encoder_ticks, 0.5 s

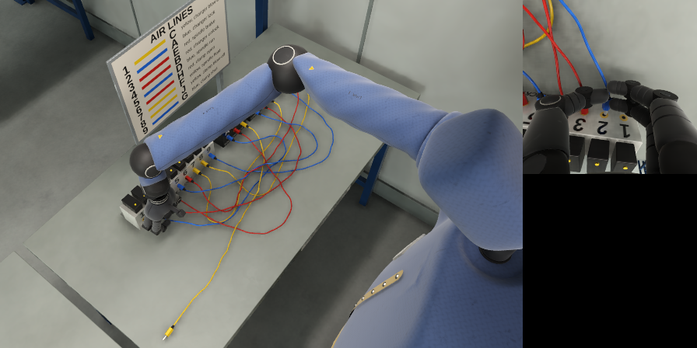R joints 81 10 -108 78 -68 -12 61, 824 63 895, 13 -3 -99, -13 99 -5, 0, tips 0 -13 158, 15 5 160, -15 10 160. Torso joints 897. Base. Camera 125 410 2230, 36 -42 -83, -76 -65 0
2973,2159,822,2935,1271,1906,2742,0,0,-13,158,15,5,160,-15,10,160,897,0,0,2048

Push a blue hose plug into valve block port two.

2967,2157,822,2931,1278,1887,2762,0,0,-8,155,15,1,158,-15,5,158,897,0,0,2048
